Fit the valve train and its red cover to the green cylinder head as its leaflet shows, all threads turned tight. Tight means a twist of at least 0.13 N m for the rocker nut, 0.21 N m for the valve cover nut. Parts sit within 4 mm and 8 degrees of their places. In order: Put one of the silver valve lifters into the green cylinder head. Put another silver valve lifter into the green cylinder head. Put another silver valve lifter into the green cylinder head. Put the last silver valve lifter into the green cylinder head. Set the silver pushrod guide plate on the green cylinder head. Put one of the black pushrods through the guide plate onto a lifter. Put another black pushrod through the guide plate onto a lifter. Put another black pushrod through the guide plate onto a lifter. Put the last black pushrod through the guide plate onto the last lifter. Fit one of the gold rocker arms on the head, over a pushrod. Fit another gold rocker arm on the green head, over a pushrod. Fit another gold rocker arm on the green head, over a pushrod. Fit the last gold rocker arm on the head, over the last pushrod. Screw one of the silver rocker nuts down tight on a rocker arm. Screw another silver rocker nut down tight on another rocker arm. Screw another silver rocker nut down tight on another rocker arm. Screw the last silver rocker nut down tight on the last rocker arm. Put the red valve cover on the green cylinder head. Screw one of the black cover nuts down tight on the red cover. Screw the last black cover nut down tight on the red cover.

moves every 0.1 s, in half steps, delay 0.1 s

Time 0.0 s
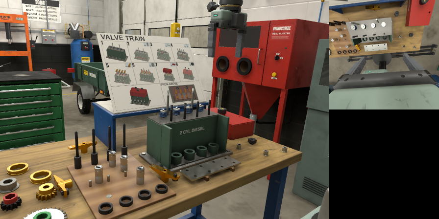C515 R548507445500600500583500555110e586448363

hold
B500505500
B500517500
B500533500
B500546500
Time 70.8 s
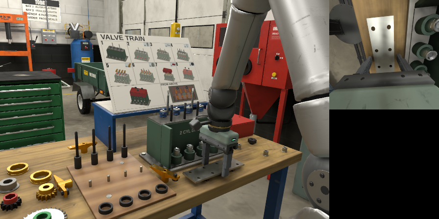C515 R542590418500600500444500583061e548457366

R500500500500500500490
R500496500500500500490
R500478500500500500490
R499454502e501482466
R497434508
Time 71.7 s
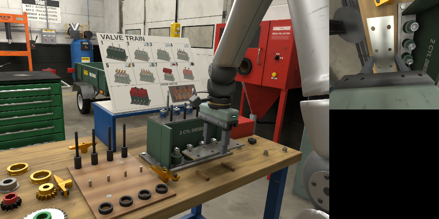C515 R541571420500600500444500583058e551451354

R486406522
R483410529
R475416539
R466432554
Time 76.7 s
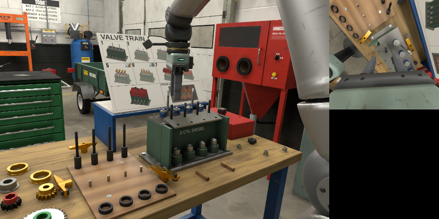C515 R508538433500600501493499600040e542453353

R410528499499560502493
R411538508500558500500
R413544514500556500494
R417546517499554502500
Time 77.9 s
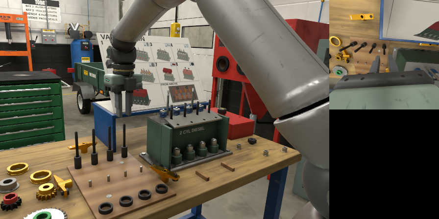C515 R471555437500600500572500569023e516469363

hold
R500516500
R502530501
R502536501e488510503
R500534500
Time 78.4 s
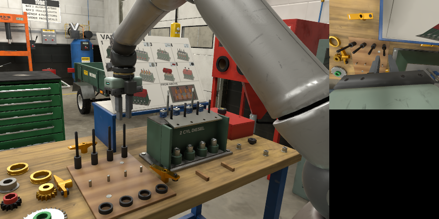C515 R471558437500600500572500569023e515470364

R498534499
R500530500
R500516500
R500504500
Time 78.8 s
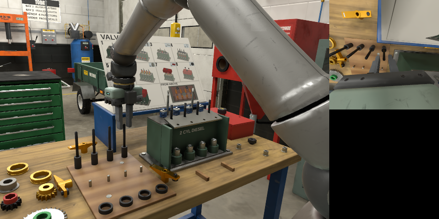C515 R471566437500600500572500569023e513472365

hold
R500500500500500500476
hold
hold
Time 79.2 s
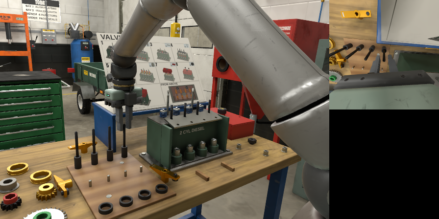C515 R471566437500600500572500569007e513472365

hold
R500488500
R500464500
R500444500
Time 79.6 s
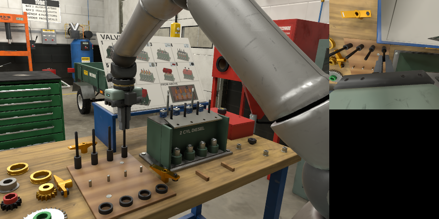C515 R471565437500600500572500569007e513472365

R500436500
R503434502
R506434505
R519434515499502502500
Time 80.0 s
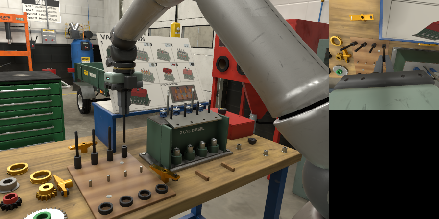C515 R471552437500600500572500569007e516468363

R538430529499504502500
R556428543500504500500
R564430549500506500500
R570446553500506500500
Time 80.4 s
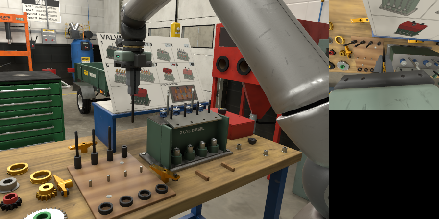C515 R479536443499600500574500568007e522466364

R578468560498506499500
R581492562498506499500
R583514563501506498500
R581530562e515520539
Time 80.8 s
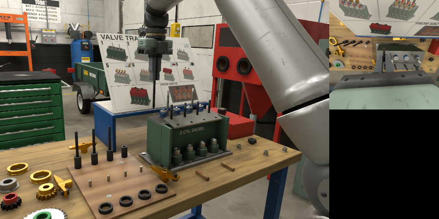C515 R496528456500600499577501564007e527467372

R579540561500504500500e516526542
R578546560500506500500e519528545
R578546560e522532547
R575546560502504501500
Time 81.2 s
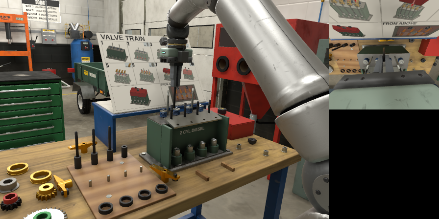C515 R514537470500600499579500561007e531473381

R578548560500506500500
R579548558501506498500
R576548558501504498500
R572546555500504500500
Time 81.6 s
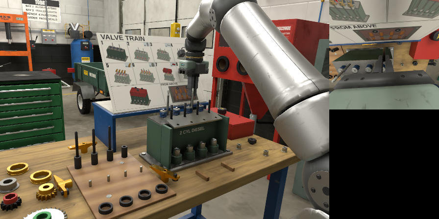C515 R531547483500600500581500558007e538482393

R568546552502504501500
R552544540
R527540521500502500500
R507530508
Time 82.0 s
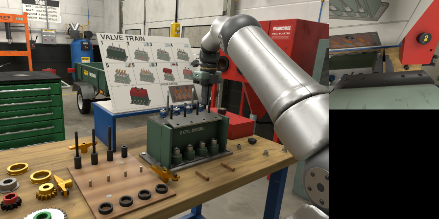C515 R546558494500600500583500556007e546494404

R502514501
hold
R500498500
hold
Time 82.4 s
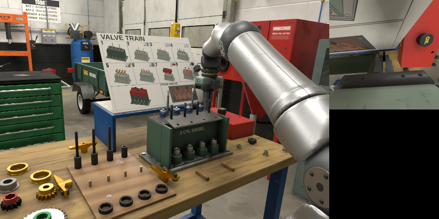C515 R547562495500600500583500556007e547496405

hold
R500508500
R498518499
R498522499
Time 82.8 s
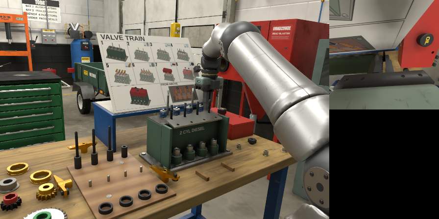C515 R547563495500600499583500556007e547497405

R501518498
R513510493
R525502487
R535498481
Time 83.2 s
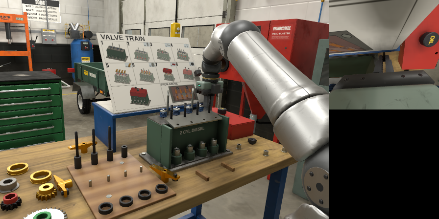C515 R549566494500600500583500556007e546496405

R537500478
R535500477
R536500480
R537500478
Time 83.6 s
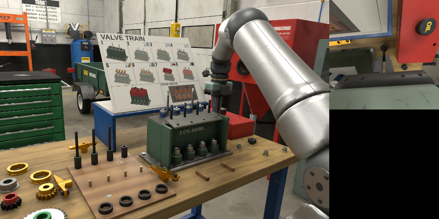C515 R557566489500600500583500556007e548489401

R537498478
R537498478
R539500479e505482486
R537500478
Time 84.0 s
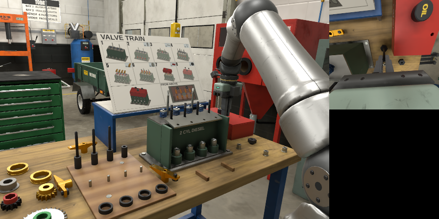C515 R565566484500600500583500556007e551484398

R533498480
R532500481
R527500485
R516498492
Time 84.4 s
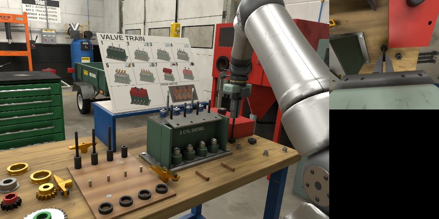C515 R572566480500600500583500556007e553481396

R505500496
hold
R500500500
R502496501
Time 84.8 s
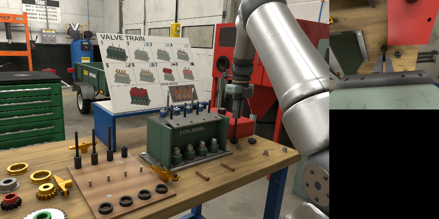C515 R573566479500600500583500556007e554480395

R500478500
R500456500
R496442499
R490436500
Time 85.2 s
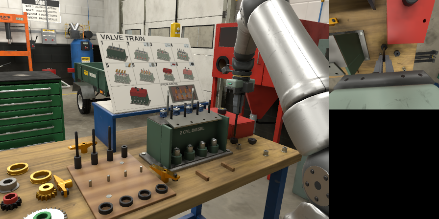C515 R573559479500600500583500556007e554479394

R476426499
R462416496
R452412496
R447416497500500500500
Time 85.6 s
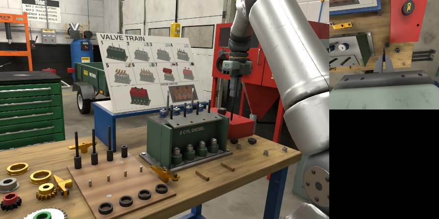C515 R567542478500600500583500556007e553475390

R435426496
R424438495
R412458493
R402480493
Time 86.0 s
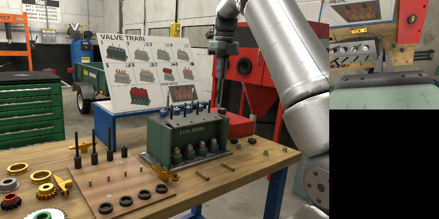C515 R552527477500600500583500556007e549472387

R399504493
R404522494
R414544494e454512495
R424564495e456514494
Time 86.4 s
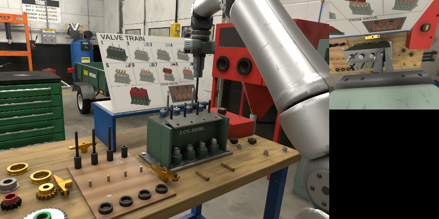C515 R530529476500600500583500556007e541474386

R435578496
R450584497
R457582497
R465574496
